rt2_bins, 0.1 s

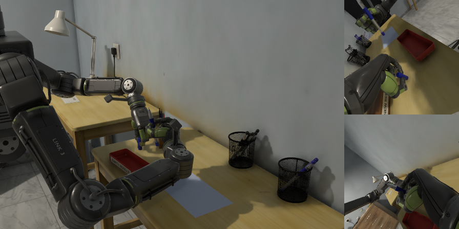R 418 -119 162, -38 92 6, 92 37 12, 2, tips 17 33 107, 19 55 108, 6 45 62, -10 43 55, -22 42 51. L 448 41 18, -2 -4 -100, 4 100 -4, 3, tips 17 -32 108, 20 -55 109, 6 -45 62, -10 -43 55, -22 -42 51. Base. Camera -32 -1092 564, 45 83 -33, 88 -48 -2

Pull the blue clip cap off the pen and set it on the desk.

0 128 128 128 128 128 128 255 128 128 128 128 128 128 128 128 128 128 128 128 128 128 128 128 128 128 128 128 128 255 128 128 128 128 128 128 128 128 128 128 128 128 128 128 128 128 128 128
